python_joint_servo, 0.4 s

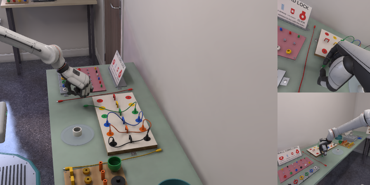R joints 10 -2 119 -5 37 -6, 581 -48 61, -7 12 -99, 97 -24 -10, 6, tips 25 47 155, 25 87 157, 9 61 105, -14 57 94, -31 56 85. Torso joints 333. Base. Camera 448 -1514 1002, 26 81 -53, 96 -28 4
arm.servo_j([0.168, -0.039, 2.073, -0.082, 0.641, -0.112])
arm.gripper.move(0.006)
arm.move_thumb(0.025, 0.047, 0.155)
arm.move_index(0.025, 0.087, 0.157)
arm.move_middle(0.009, 0.061, 0.105)
arm.move_ring(-0.014, 0.057, 0.094)
arm.move_little(-0.031, 0.056, 0.085)
torso.move(0.333)
base.move(0.000, 0.000, 0.000)

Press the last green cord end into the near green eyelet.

arm.servo_j([0.260, 0.039, 1.991, 0.209, 0.735, -0.668])
arm.move_thumb(0.025, 0.046, 0.155)
arm.move_index(0.025, 0.086, 0.157)
arm.move_middle(0.009, 0.062, 0.105)
arm.move_ring(-0.014, 0.057, 0.093)
arm.move_little(-0.030, 0.056, 0.084)
